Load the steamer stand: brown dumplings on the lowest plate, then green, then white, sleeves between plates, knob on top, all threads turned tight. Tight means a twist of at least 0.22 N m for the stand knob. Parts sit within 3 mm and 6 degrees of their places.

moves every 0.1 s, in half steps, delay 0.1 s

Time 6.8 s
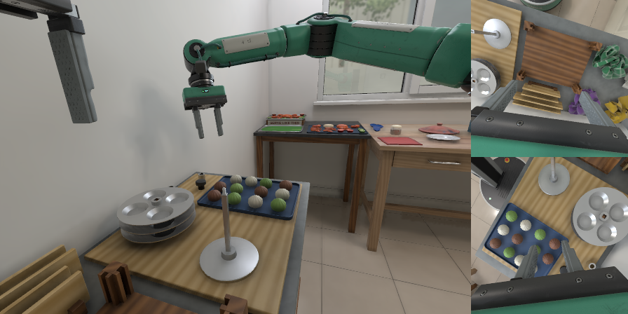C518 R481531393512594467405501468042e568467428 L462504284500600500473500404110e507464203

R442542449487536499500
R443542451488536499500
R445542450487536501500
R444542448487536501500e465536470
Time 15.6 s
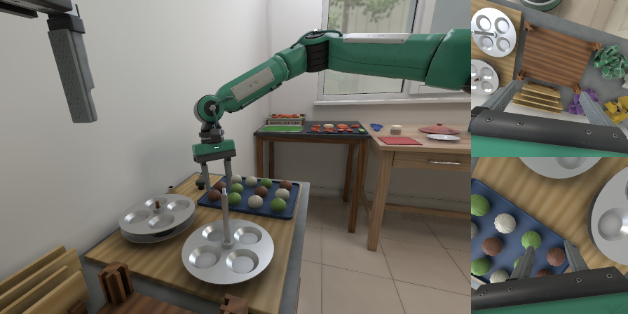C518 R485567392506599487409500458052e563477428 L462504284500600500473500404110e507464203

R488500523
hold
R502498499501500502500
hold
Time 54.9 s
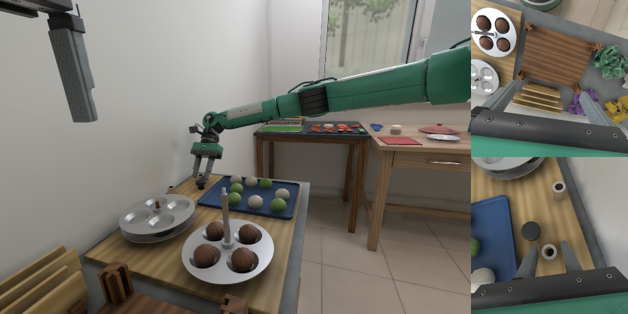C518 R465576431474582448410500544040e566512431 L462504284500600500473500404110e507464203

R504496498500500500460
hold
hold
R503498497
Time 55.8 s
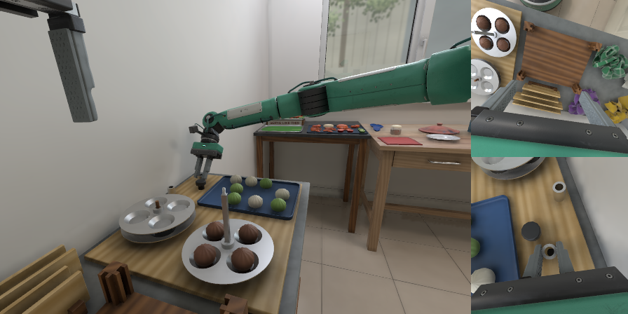C518 R465573431474582448410500544024e567509433 L462504284500600500473500404110e507464203

R515414460e522452525
R521422440
R526436421
R530452410
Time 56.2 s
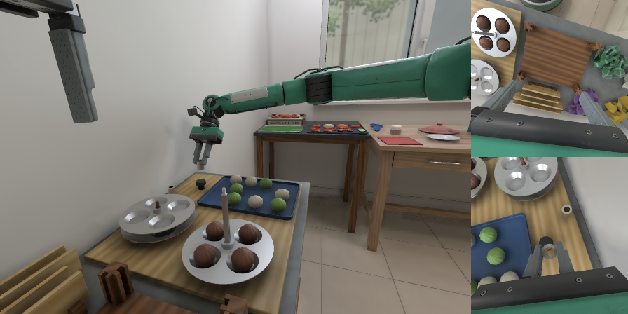C518 R467559424474582449410500544024e573502438 L462504284500600500473500404110e507464203

R531462407
R531466403
R531466403
R531468403
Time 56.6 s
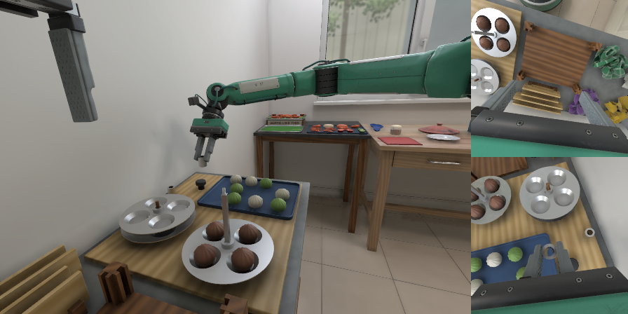C518 R473549401474582449410500544024e580495443 L462504284500600500473500404110e507464203

R530466405
R531466403e490472493
R532466405e484472489
R532468405502500499500
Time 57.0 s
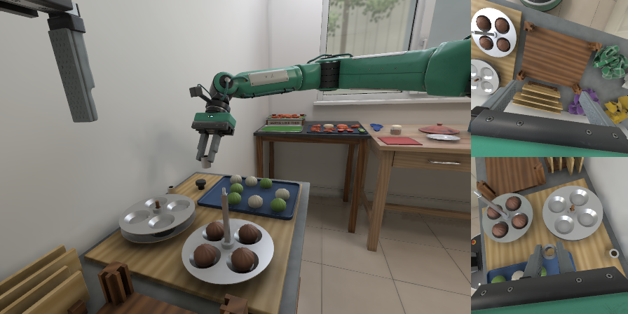C518 R479543380474582449410500544024e580490442 L462504284500600500473500404110e507464203

R532468405
R530468405
R530468405
R530468405
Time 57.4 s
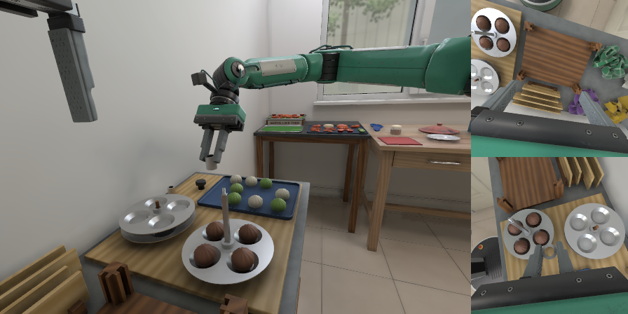C518 R485537362474582449411499545024e577486440 L462504284500600500473500404110e507464203

R530470405e465472472
R528484415e469478475
R524498430e468486473
R516514458e479498483
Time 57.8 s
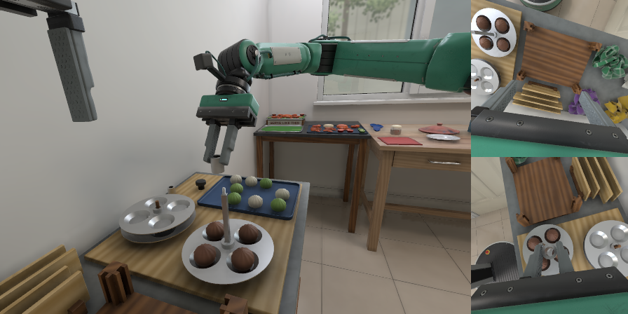C518 R491532340474582449410499545024e570479434 L462504284500600500473500404110e507464203

R508522483
R505516496
hold
hold
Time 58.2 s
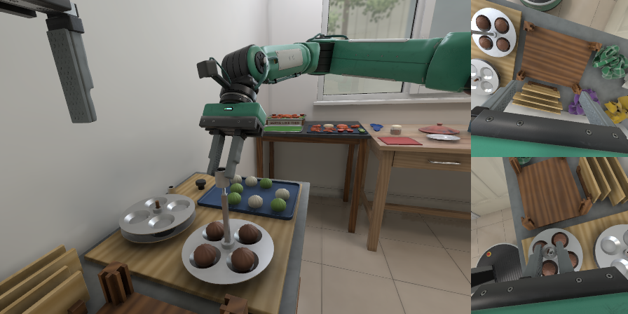C518 R492535336474582449410500544024e568480433 L462504284500600500473500404110e507464203

hold
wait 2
R502500504
hold
hold
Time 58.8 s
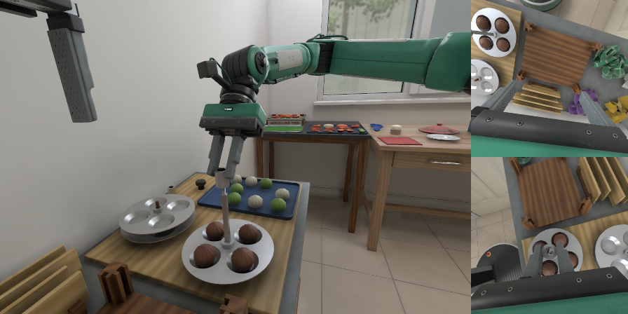C518 R492536337474582449410500544024e568480433 L462504284500600500473500404110e507464203

hold
R504512498
R504526500
R504528500
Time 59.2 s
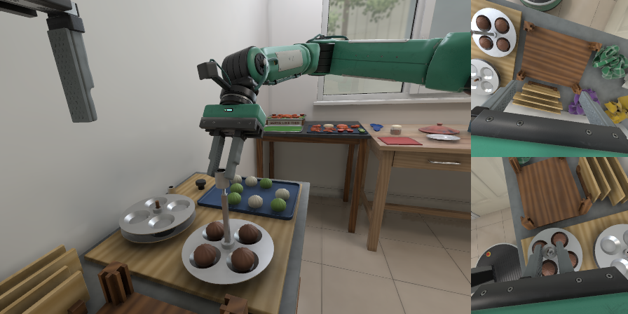C518 R492538337474582449410499544024e568481433 L462504284500600500473500404110e507464203

R503524501
R502530499
R502542499
R504554498
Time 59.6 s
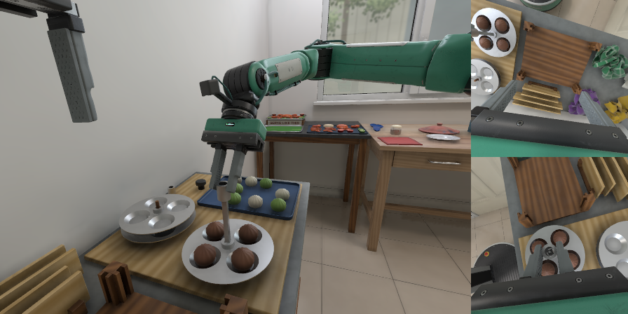C518 R492544337474582449410499544024e567485433 L462504284500600500473500404110e507464203

R503560501e492528497
R503562501e488530492
R504558498e488530492
R504546498e490524493
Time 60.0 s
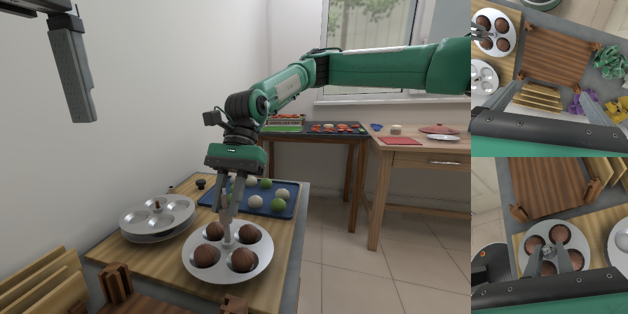C518 R492558337474582449410500544024e566491432 L462504284500600500473500404110e507464203

R502536499e494520496
R503524501e493514494
R503514501e497512497
Re496508495
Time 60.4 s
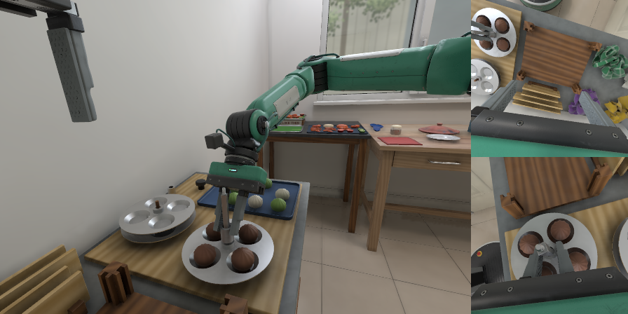C518 R492565337474582449410499544024e565494432 L462504284500600500473500404110e507464203

R502500499
hold
hold
R503500501500500500516
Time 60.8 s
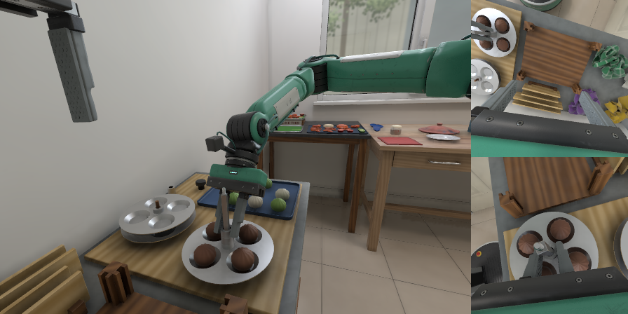C518 R492566337474582449410499544024e565494432 L462504284500600500473500404110e507465203

hold
hold
hold
R502492499
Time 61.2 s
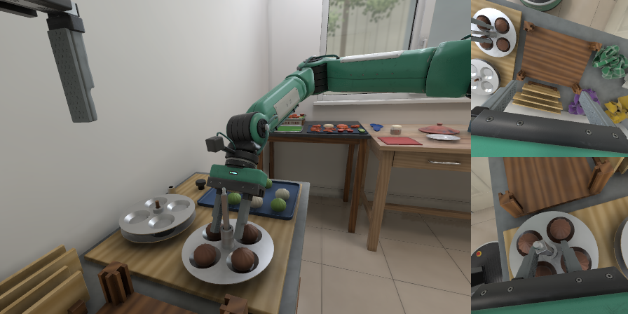C518 R492566337474582449410500544040e565494432 L462504284500600500473500404110e507465203

R502468499
R502440499
R502412499
R504394498500500500503
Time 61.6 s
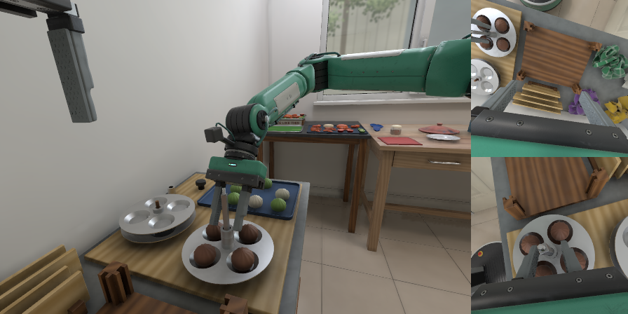C518 R492560337474582449410500545040e566491432 L462504284500600500473500404110e507465203

R504386498e510450502
R498392501e505454498
R478418514500498500500e499470494
R456452529499494498500
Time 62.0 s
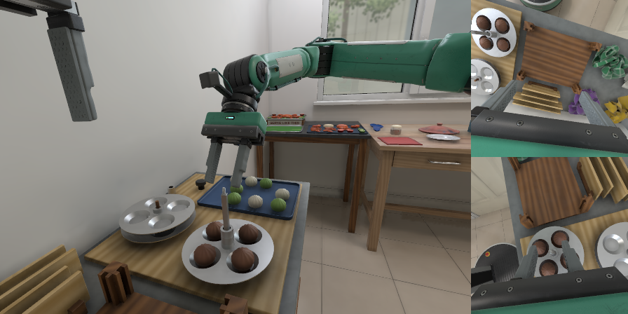C518 R491534337474582449410499544043e569479433 L462504284500600500473500404110e507464203

R437498541499494498500
R425538549500494500500
R423556552501494502500
R424558551499494503500
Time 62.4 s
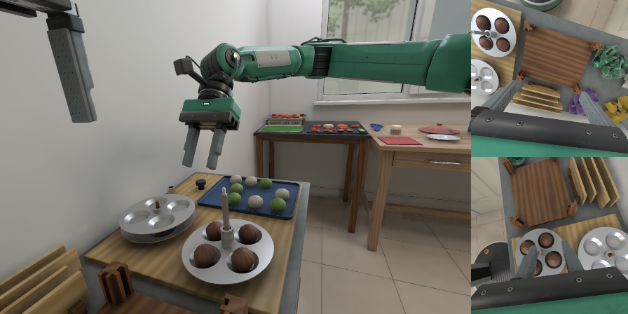C518 R477536347478582448408501540043e564487430 L462504284500600500473500404110e507464203

R424556551499494503500
R424558551500494500500
R422556550500494500500e455540452
R425556549501494502500
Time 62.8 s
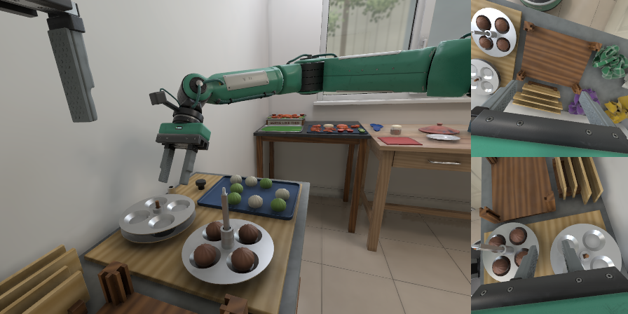C518 R460549359481582446406501535043e556497423 L462504284500600500473500404110e507464203

R439544540501494502500
R457532530
R479516516
R494502505
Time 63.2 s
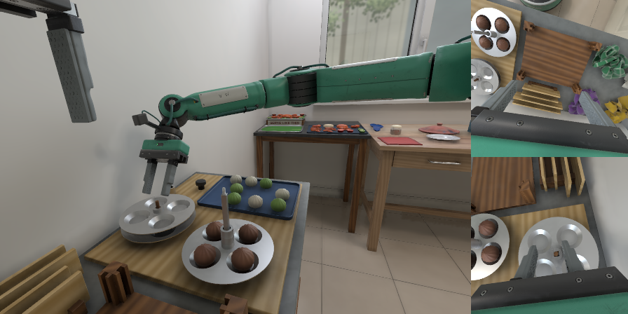C518 R448558367482582445405501532043e549503415 L462504284500600500473500404110e507464203

hold
hold
hold
hold
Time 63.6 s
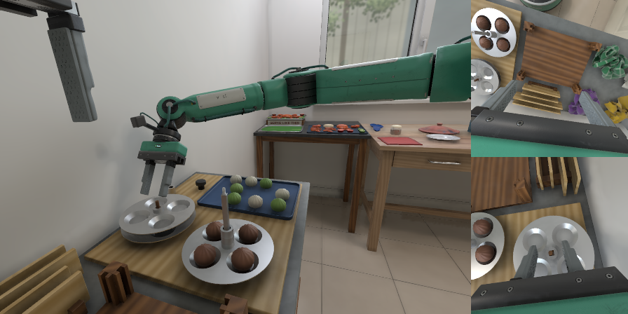C518 R448558367482582445405501532043e549502415 L462504284500600500473500404110e507464203

R504514498
R504530500
R503536501
R502532499
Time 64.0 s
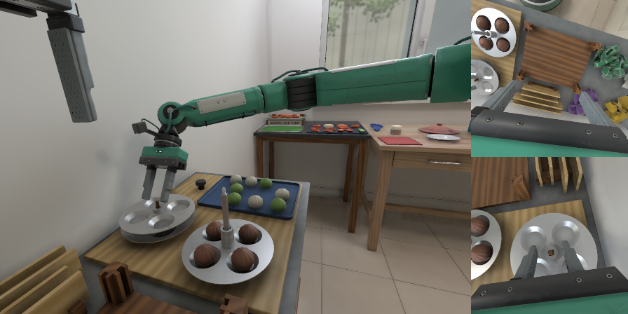C518 R448563367482582446405501532043e549504415 L462504284500600500473500404110e507464203

R502524499
R504518498
R504508498
hold
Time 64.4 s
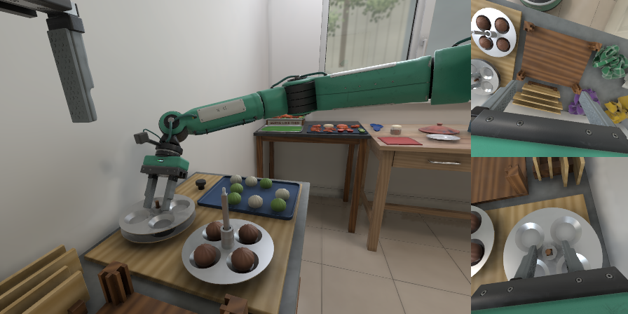C518 R448568367482582445405501532043e549508414 L462504284500600500473500404110e507464203

hold
R503496501501500502460
R503496501501500502460
R503498501500500500472
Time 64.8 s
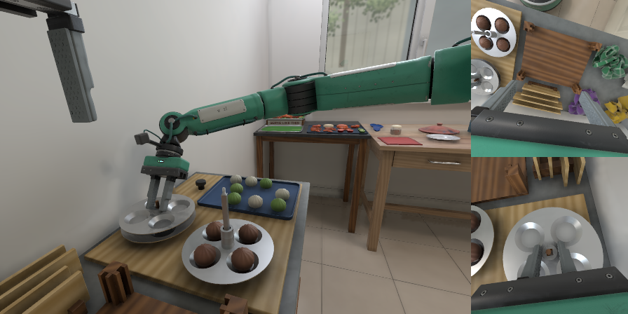C518 R448568367481582446405500532025e549508414 L462504284500600500473500404110e507464203

R502498499
hold
hold
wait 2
R502472499
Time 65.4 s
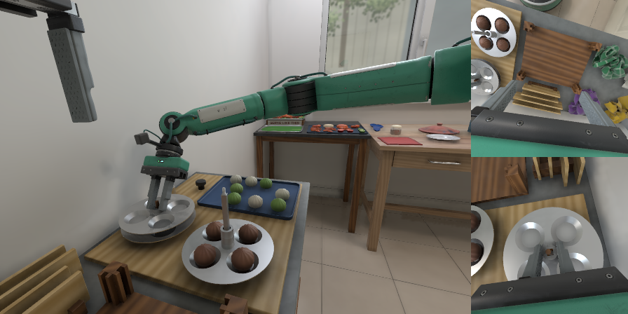C518 R448568367482582446405500532025e549508414 L462504284500600500473500404110e507464203

R504442498
R505410498500498500500
R513396494
R533398481500496500500
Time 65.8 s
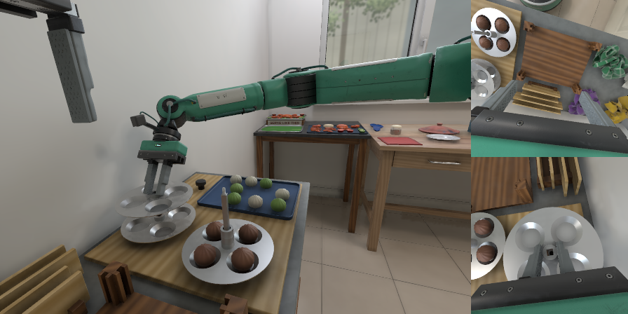C518 R449552366482582446405500531025e550500416 L462504284500600500473500404110e507464203

R557414466500494500500e525454531
R575436453500492500500e528460533
R586452446500492500500e533470535
R592466441500494500500e529478531
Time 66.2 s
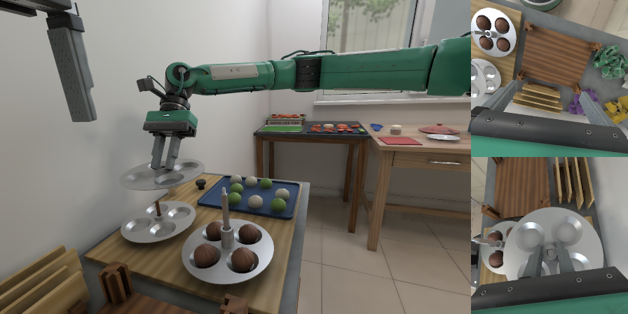C518 R463538357484582445404500527025e557490424 L462504284500600500473500404110e507464203

R593466439500494500500e530478528
R593472439499494498500e525480522
R591474439499492498500e521482517
R585484444e516484512
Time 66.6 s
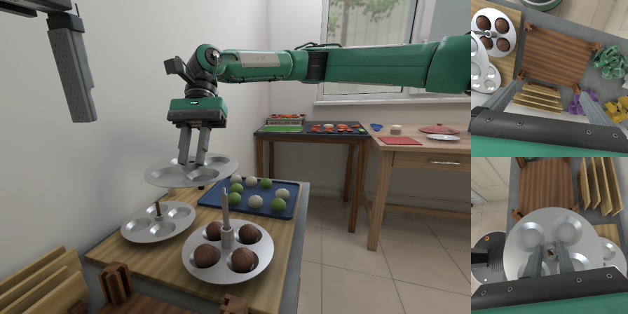C518 R482531344487582445403500523025e564485430 L462504284500600500473500404110e507464203

R574498454498494501500
R546516471
R523526488499498498500
R507518497499498498500
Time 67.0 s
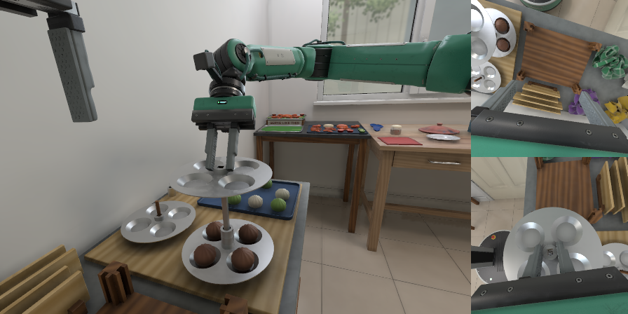C518 R493534337488582444402500520025e566485432 L462504284500600500473500404110e507464203

hold
hold
R504496498
hold
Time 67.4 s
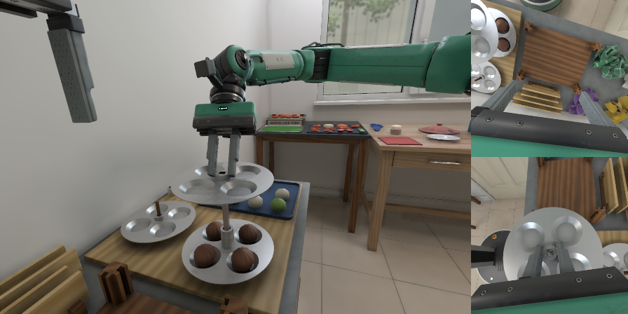C518 R493535336489582444402500519025e566485432 L462504284500600500473500404110e507464203

hold
R502512499500502500500
R502528499
R503530501
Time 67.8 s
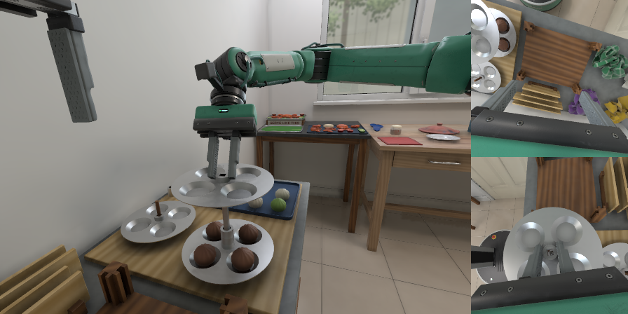C518 R492538336488582444402500520025e566487432 L462504284500600500473500404110e507464203

R503524501
R503528501
R503540501
R502552499
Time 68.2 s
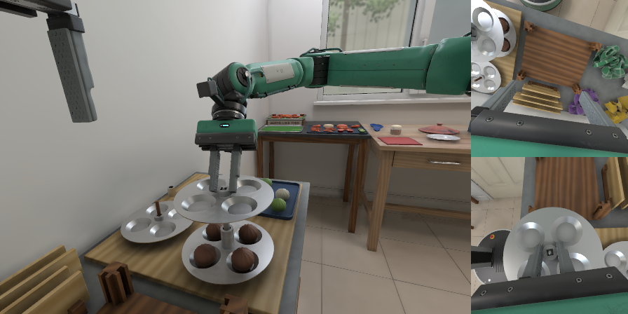C518 R493546337489582444402500520025e565491432 L462504284500600500473500404110e507464203

R502554499e494522496
R503548501
R503536501
R504524498
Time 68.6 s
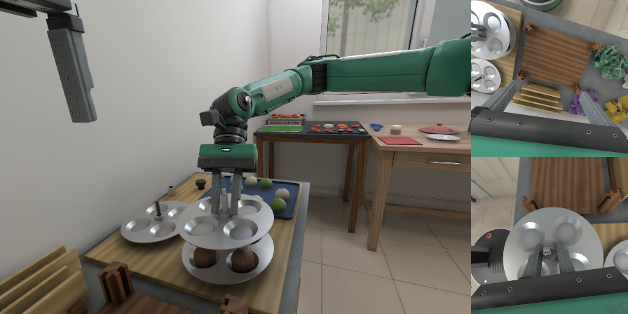C518 R492556337489582444402500520025e564495431 L462504284500600500473500404110e507464203

R502514499
hold
R503500501
hold
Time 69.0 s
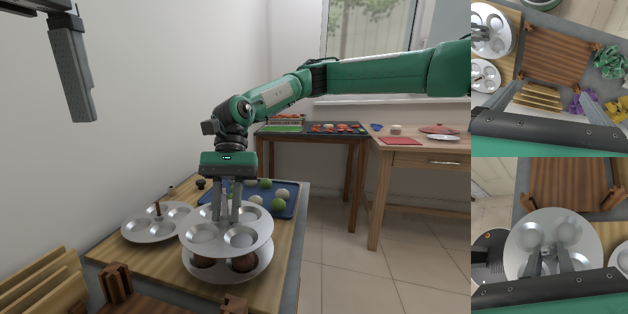C518 R492558336488582444402500520025e564496431 L462504284500600500473500404110e507464203

hold
R502500499500500500517
hold
hold
hold
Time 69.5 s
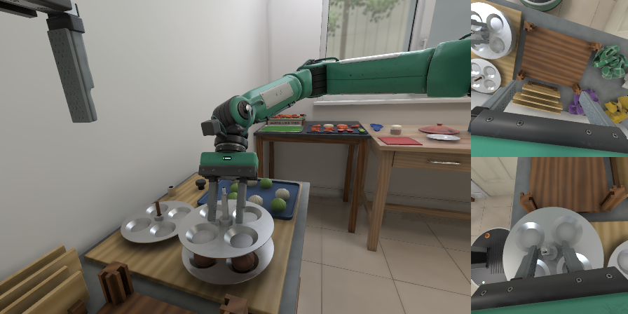C518 R492559336488582444402500520042e564496431 L462504284500600500473500404110e507464203

R503484503502502499500
R503462507506506499500
R509456531514510498500
R521474565522518495500
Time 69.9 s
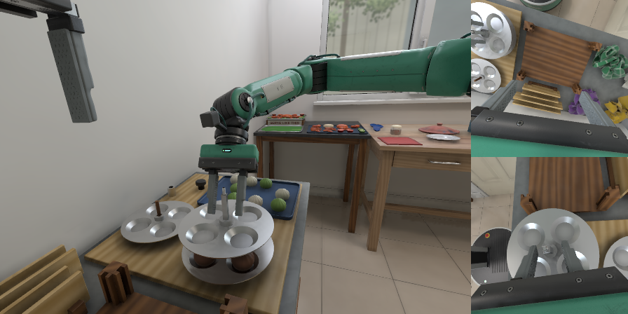C518 R493554338487584447403500523042e565493432 L462504284500600500473500404110e507464203

R530496587525522491510
R538510595525524491500e544466529
R545518591526524490500e542468525
R553520584526524489500e538476520
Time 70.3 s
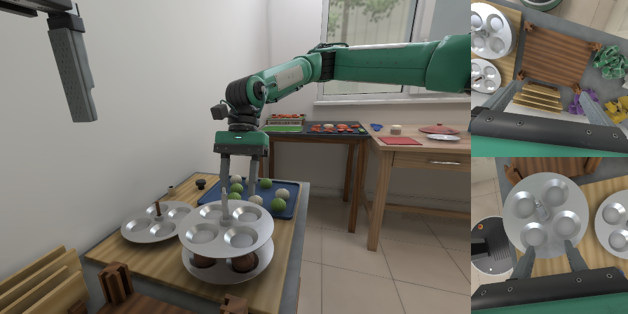C518 R501554359485593468409500541052e576483439 L462504284500600500473500404110e507464203

R563522577527522486500
R573522570527522486500
R578524561524524485500
R582528555524524485500
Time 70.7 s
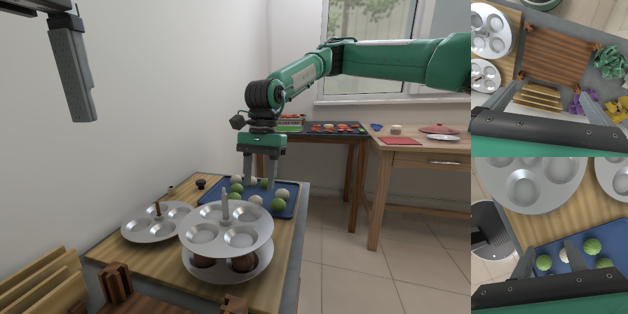C518 R516559374491599487418500557052e585480444 L462504284500600500473500404110e507464203

R569534541522520486500
R544542524516516486500e492500497
R522536510509510491500e480504489
R507516501505504496500
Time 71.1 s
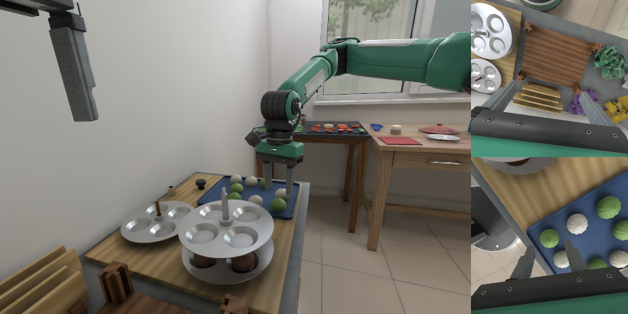C518 R526568381499600500425500566052e586480444 L462504284500600500473500404110e507464203

hold
hold
hold
hold
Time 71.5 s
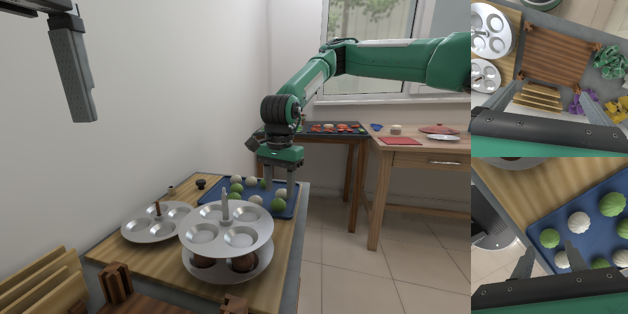C518 R526568380500600500425500567052e586480444 L462504284500600500473500404110e507464203

hold
hold
R501498497
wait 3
R500520500
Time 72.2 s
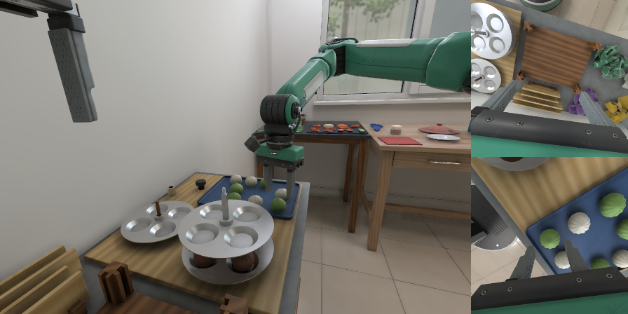C518 R526568380500600500425500567052e586480444 L462504284500600500473500404110e507464203

R497540499
R499542498
R500532500
R502518499
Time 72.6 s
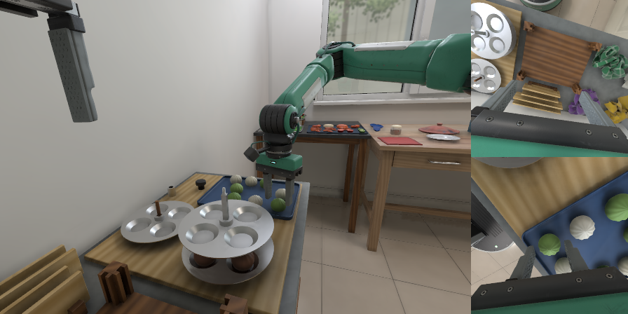C518 R525575380500600500425500567052e583484443 L462504284500600500473500404110e507464203

hold
hold
R502498499500500500483
R502498499
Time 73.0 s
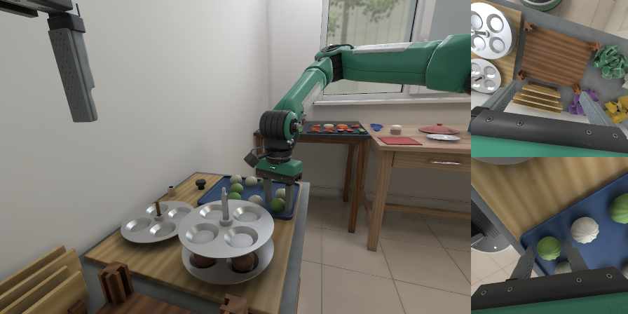C518 R525577380500600500425500567052e583485443 L462504284500600500473500404110e507464203

hold
hold
R502496499
R502492499
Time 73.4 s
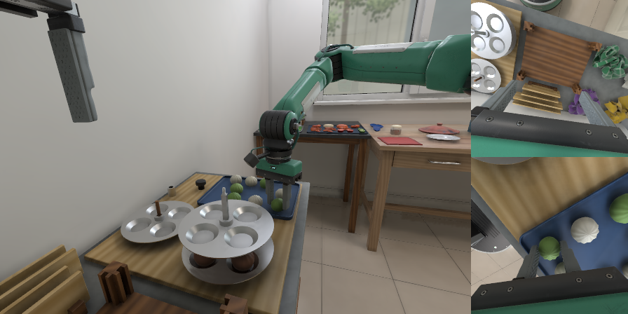C518 R525577380500600500425500567036e583485443 L462504284500600500473500404110e507464203

R502486499
R502474499
R502464499
R502474499
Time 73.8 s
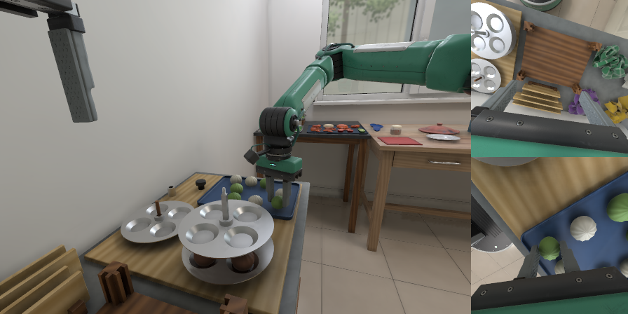C518 R525573380500600500425500567035e584483444 L462504284500600500473500404110e507464203

R502488499
hold
hold
R499472498500502500500e502484499
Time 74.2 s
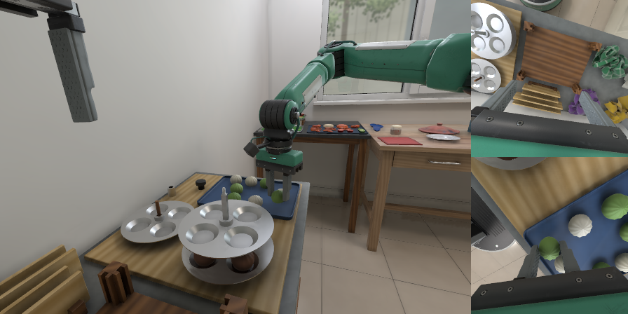C518 R526571380500600500425500567035e585482444 L462504284500600500473500404110e507464203

R498442495500506500500e502468495
R487422480500512500500
R472416462500516500500
R456422445500518500500
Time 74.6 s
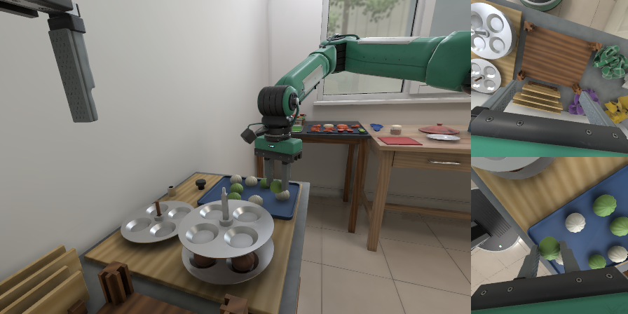C518 R523558378500600500430500571035e583475441 L463504284500600500473500404110e507464203

R445434435502520499500
R439446429502520499500
R438454425501520502500e428470433
R438456425499518503500e431472430
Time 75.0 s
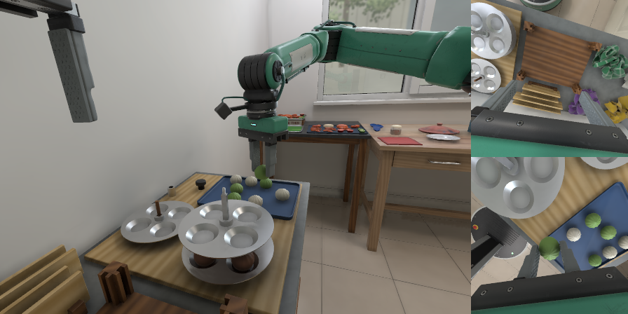C518 R512546366501600500440500580035e572470433 L462504284500600500473500404110e507464203

R438456425500518500500e435476428
R438456425500520500500
R437458423501520502500
R437466423499518503500
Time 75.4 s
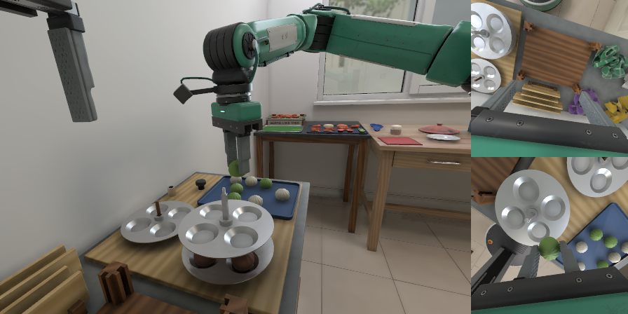C518 R498537349501600500452500588035e558464418 L462504284500600500473500404110e507464203

R438480425499518503500
R451522439500518500500
R466562458500516500500
R483588481499510503500e472542473
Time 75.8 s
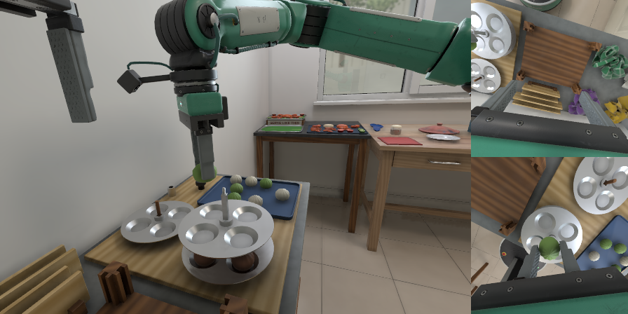C518 R485534334501600500464500593035e547464401 L462504284500600500473500404110e507464203

R497592497
R504574505
R505550502500500500500
R503526501
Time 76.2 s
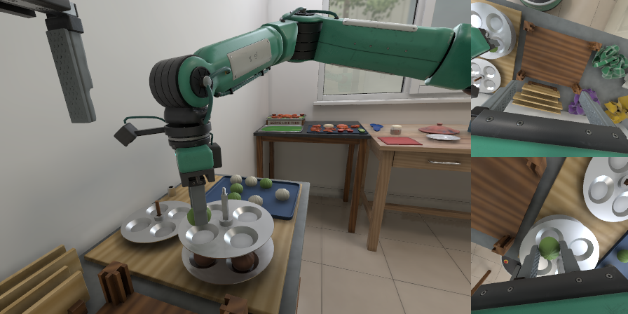C518 R482554331500600500469500595035e542473398 L462504284500600500473500404110e507464203

hold
R503498501
hold
hold
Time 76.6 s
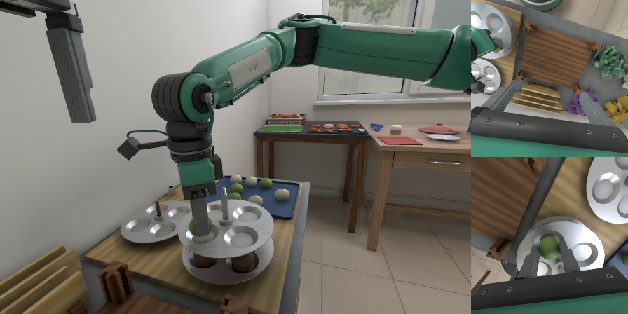C518 R482556331500600500469500595035e542474398 L462504284500600500473500404110e507464203

hold
R503498503
hold
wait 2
R503504501
